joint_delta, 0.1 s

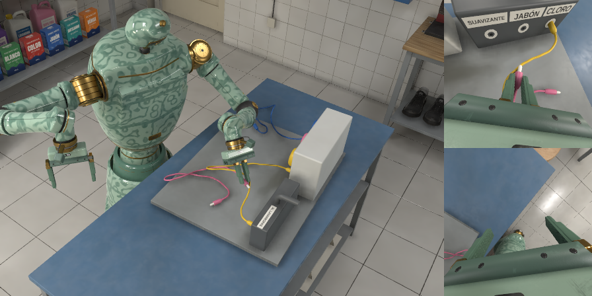R joints 143 89 -107 123 -131 125 -171, 418 -430 986, 19 -6 -98, -34 -94 -1, 110. L joints 58 24 -46 110 62 -113 81, 609 121 843, 60 -9 -79, -12 -99 2, 14. Torso joints 206. Base. Camera 1523 -708 2057, -59 47 -65, 59 81 4

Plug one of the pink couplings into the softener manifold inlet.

L502476505475478438597486 B500500500
